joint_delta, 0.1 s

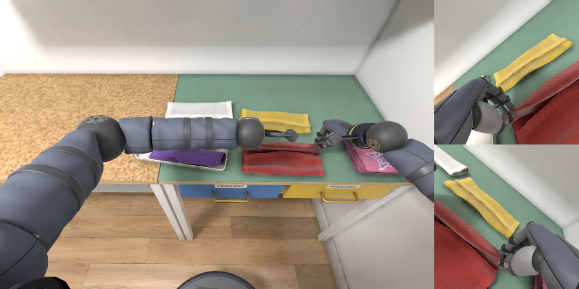R joints 31 56 -40 102 -133 51 -153, 577 -294 861, 10 8 -99, 98 18 11, 0, tips 16 39 125, 23 53 126, 3 50 126, -12 47 122, -28 49 110. L joints 68 10 -91 90 25 -76 88, 568 -69 862, 11 -7 -99, -99 2 -11, 1, tips 17 -43 122, 21 -59 125, 4 -58 125, -12 -53 121, -28 -55 110. Torso joints 697. Base. Head 5 52. Camera 125 6 1402, 61 5 -79, 9 -100 0

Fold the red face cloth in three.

R472521509527493478520500t501524490i498486495m502494497r500500500l500501500 L489510494536472489524499t501488495i499510497m501504498r500500500l500500500 B500500500
